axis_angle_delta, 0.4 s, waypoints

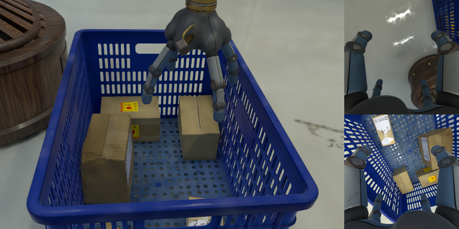R 456 -642 328, 0 0 -100, 0 100 0, 195, tips 0 -110 179, 109 0 179, 0 109 179, -109 0 179. L 585 -46 413, 0 0 -100, 0 -100 0, 195, tips 0 110 179, 110 0 179, 0 -110 179, -110 0 179. Camera 111 -1198 734, 38 71 -60, 90 -44 5

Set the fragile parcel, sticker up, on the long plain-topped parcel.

right position: -0.4 1.4 -0.2; rotation: 0.06 0.07 1.00 1.5; gripper: 18.1; thumb: 0.0 1.2 0.0; index: -1.1 0.0 0.0; middle: 0.0 -1.1 0.0; ring: 1.1 0.0 0.0
left position: 0.0 0.1 0.0
